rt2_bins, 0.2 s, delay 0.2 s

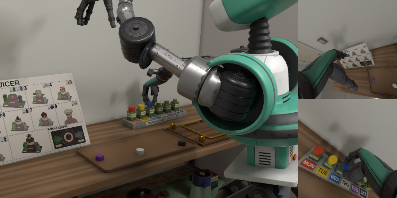R 641 -493 91, 0 0 -100, 94 -34 0, 21, tips 15 28 124, 24 64 126, 6 63 125, -10 43 56, -22 42 51. L 597 -13 493, 0 0 -100, -100 0 0, 96, tips 15 12 123, 21 -106 124, 4 -106 125, -13 -107 122, -28 -104 102. Base. Camera -231 1146 637, 46 -85 -27, -87 -48 4

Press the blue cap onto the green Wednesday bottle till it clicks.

0 129 128 122 128 128 128 242 128 128 128 128 128 128 128 128 128 128 128 128 128 128 128 128 128 128 128 128 128 0 128 128 128 128 128 128 128 128 128 128 128 128 128 128 128 128 128 128
